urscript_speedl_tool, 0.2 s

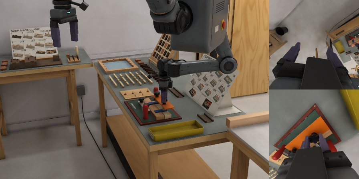R 154 774 1813, 0 100 0, -22 0 -97, 34. L -268 290 1265, 0 100 0, 47 0 88, 94. Base. Camera 883, -1 36 93, 100 2 0

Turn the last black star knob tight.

speedl(in_tool([0.000, 0.000, 0.002, 0.01, 0.00, 1.93]), a=5) # right
rq_move(255) # right
speedl(in_tool([0.000, 0.000, 0.000, 0.00, 0.00, 0.00]), a=5) # left
rq_move(0) # left
set_base([0.000, 0.000, 0.00])
